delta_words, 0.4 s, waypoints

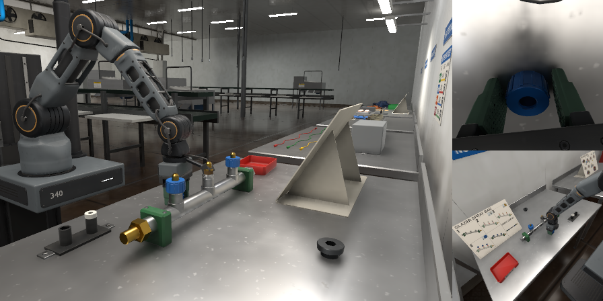R -129 301 821, 1 100 0, -30 0 -95, 51. Camera 1178, 0 20 98, 100 -2 0

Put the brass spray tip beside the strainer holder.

R up 10 tipaway 0 open 1
